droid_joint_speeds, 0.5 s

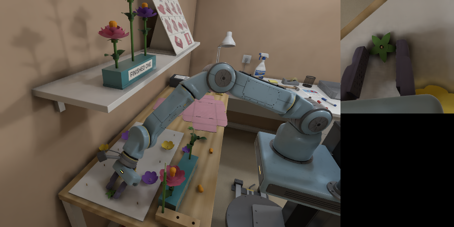R joints -18 65 20 71 42 17 92, 681 428 15, 31 63 -71, 89 -45 -1, 36. Torso joints 481. Base. Camera 390 753 535, 25 -83 -50, -95 -32 6

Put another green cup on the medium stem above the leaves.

[-0.02, -0.06, -0.05, 0.01, -0.01, 0.05, 0.03, 0.57, 0.000, 0.000, 0.000, 0.000]
